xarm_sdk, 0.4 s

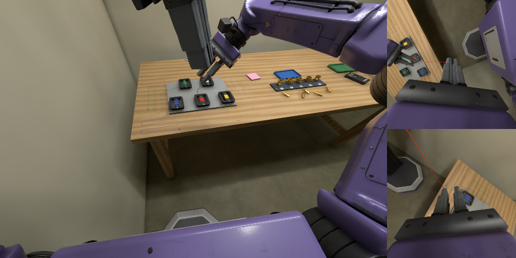R 543 -97 291, -10 66 -75, 69 59 42, 16. L 317 -44 453, 1 -30 -95, -83 53 -18, 3. Camera 125 -10 538, 61 -8 -79, -12 -99 0
right.set_servo_cartesian([542.7, -97.0, 290.9, 150.4, -31.0, 146.7])
right.set_gripper_position(145)
left.set_servo_cartesian([317.0, -43.7, 452.8, -169.5, -14.1, -125.2])
left.set_gripper_position(27)

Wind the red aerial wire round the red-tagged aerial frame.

right.set_servo_cartesian([533.5, -93.0, 281.6, 149.0, -28.0, 160.1])
left.set_servo_cartesian([311.4, -42.7, 456.6, -170.4, -15.4, -125.9])
left.set_gripper_position(2)
